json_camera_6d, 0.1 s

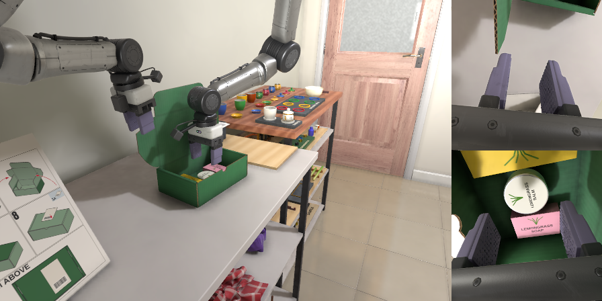R -60 19 946, 1 93 37, -79 -22 57, 69. L -212 -62 780, 12 86 50, 79 22 -57, 35. Base. Camera 457, -1 -93 -37
{"right": {"position": [-0.060, 0.019, 0.946], "rotation": [-0.608, 0.295, -0.737, -0.794, -0.218, 0.568], "gripper": 0.069}, "left": {"position": [-0.212, -0.062, 0.780], "rotation": [0.594, -0.468, 0.654, 0.795, 0.217, -0.567], "gripper": 0.035}, "base": [0.000, 0.000, 0.000]}

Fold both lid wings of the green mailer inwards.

{"right": {"position": [-0.043, -0.032, 0.955], "rotation": [-0.608, 0.261, -0.750, -0.794, -0.215, 0.569], "gripper": 0.030}, "left": {"position": [-0.211, -0.062, 0.780], "rotation": [0.594, -0.468, 0.654, 0.795, 0.217, -0.567], "gripper": 0.035}, "base": [0.000, 0.000, 0.000]}
